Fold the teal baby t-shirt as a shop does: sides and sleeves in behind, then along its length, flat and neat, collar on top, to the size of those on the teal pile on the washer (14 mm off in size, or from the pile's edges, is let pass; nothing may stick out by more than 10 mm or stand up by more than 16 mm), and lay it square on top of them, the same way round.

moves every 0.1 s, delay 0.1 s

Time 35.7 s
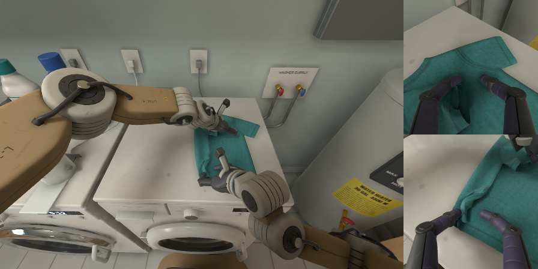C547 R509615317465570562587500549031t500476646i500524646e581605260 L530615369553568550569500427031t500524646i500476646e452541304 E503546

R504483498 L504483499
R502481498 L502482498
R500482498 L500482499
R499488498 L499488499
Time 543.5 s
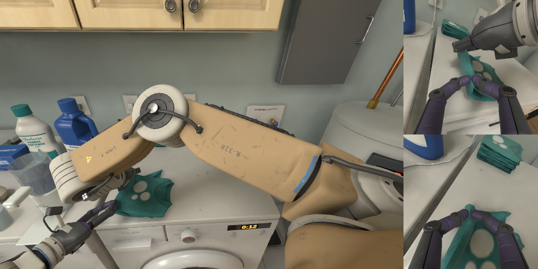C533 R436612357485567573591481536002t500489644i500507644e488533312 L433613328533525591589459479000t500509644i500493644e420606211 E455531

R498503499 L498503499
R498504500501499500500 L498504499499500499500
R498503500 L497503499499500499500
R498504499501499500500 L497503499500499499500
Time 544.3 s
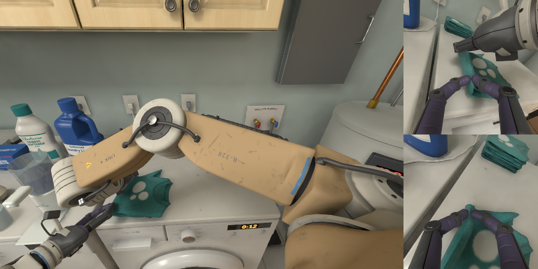C533 R433615357484566574591480537001t500489644i500507644e487539312 L430616328534525591588456480000t500509644i500493644e420605211 E455531

R498504499501498500500e498509500 L498504499
R498503499e499509499 L498503499500500499500e498499502
R499504498501499500500e498510498 L498504499499500498500e497497502
R500501499501499500500 L498501499e497495502
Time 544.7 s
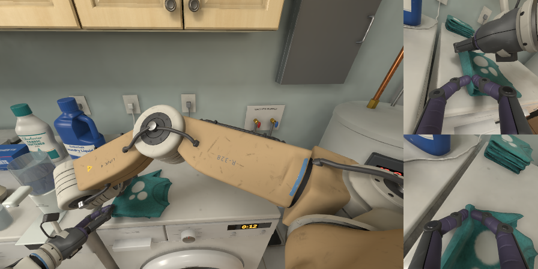C533 R432617358483565574590479539001t500489644i500507644e487541312 L429618328534524591587455480000t500509644i500493644e420605211 E455531

L500500499e498497501
hold
hold
R500498498 L499498499
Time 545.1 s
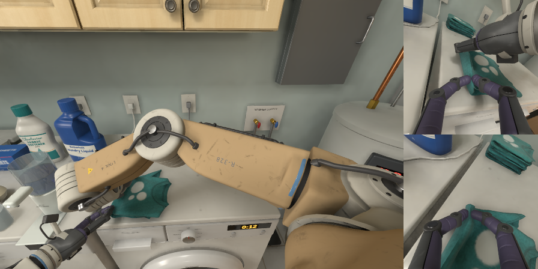C533 R431618357482564575589479539001t500489644i500507644e487543312 L428619328534524591586453480000t500509644i500493644e419605211 E455531

R498497496t500513494i500484492 L497498499t500488494i500517491
R497497496t500503499i500497499 L496498499t500498499i500504498
R496498497t500494501i500509502 L496499499t500507501i500491502
R496498498t500493501i500511503e498508496 L496499500t500509502i500488503
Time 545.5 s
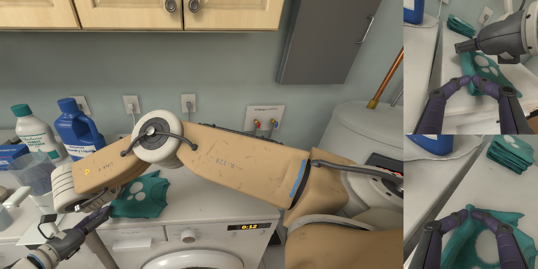C533 R430618356482564575589479539002t500488645i500507644e486543310 L427619328534524591586453480000t500510645i500493644e418604211 E455531

R496498498t500493501i500511502e498509496 L496499500t500509502i500488503
R497498499t500497501i500506502e499509498 L496498500t500504501i500494501
R497497498i500502500e499507498 L496497500t500501500i500499500
R498495499 L497495500
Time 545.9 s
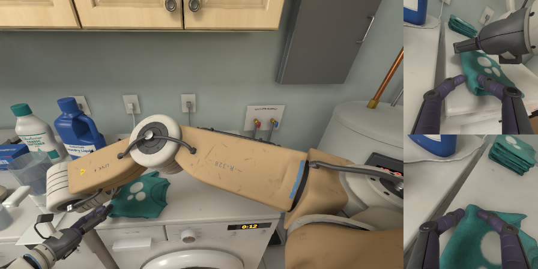C533 R428618356482564575589479539021t500481646i500519647e485545309 L425619328534524591586453480021t500519646i500482647e417604211 E455531

R499494499500500500500i500499500 L499494499
R501489500 L501489499
R503486499 L503486499
R505483500 L505483499
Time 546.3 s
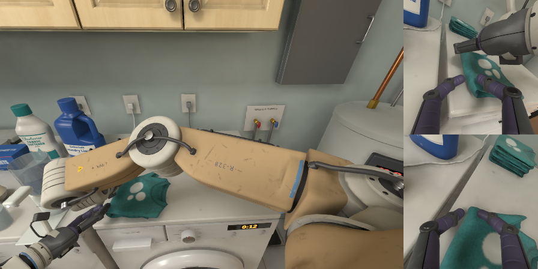C533 R427615356483564575590479539021t500481646i500518647e485544309 L424616328534524591586453480020t500519646i500482647e416603212 E455531

R507481499 L506481500
R510479499 L510480500
R513480500 L512480499
R510487500e503489504 L509487499
